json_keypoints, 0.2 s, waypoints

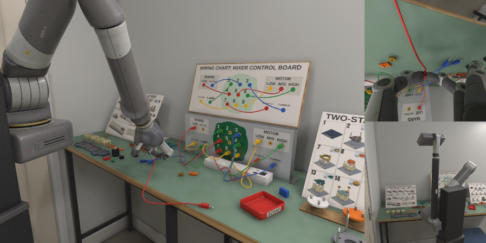R 396 -266 72, 55 2 -83, 13 99 11, 5, tips 0 -16 158, 30 111 168, 0 12 160, -30 110 168. Base. Camera -404 -715 416, 90 39 -22, 39 -92 -1
{"arm": {"points": [329.7, -268.3, 171.7, 394.2, -278.1, 70.2, 397.4, -253.9, 72.9], "thumb": [0.0, -15.6, 158.3], "index": [30.3, 111.2, 168.0], "middle": [0.0, 12.2, 160.4], "ring": [-30.3, 110.3, 167.5]}, "base": [0.0, 0.0, 0.000]}

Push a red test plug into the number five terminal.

{"arm": {"points": [335.7, -278.8, 212.3, 400.7, -288.5, 111.3, 404.0, -269.0, 113.6], "thumb": [0.0, -7.1, 153.3], "index": [30.3, 116.0, 164.4], "middle": [0.0, -0.8, 153.4], "ring": [-30.3, 108.6, 168.6]}}
